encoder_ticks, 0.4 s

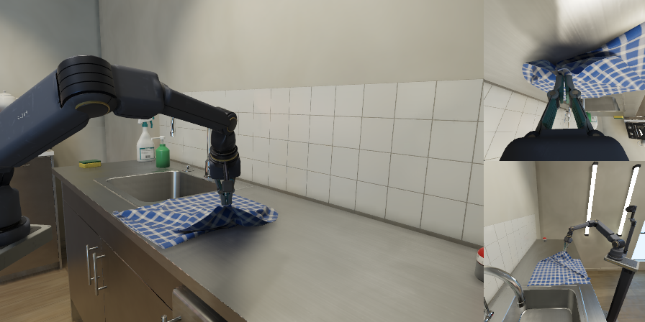R joints 25 63 78 95 -48 54 133, 531 257 1014, -2 46 -89, -97 -23 -9, 2. Camera 641 -544 1247, -9 98 -17, 100 9 2
2336,2768,2937,3129,1504,2659,3558,2

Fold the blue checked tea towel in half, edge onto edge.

2084,2630,2869,3017,1461,2815,3710,0
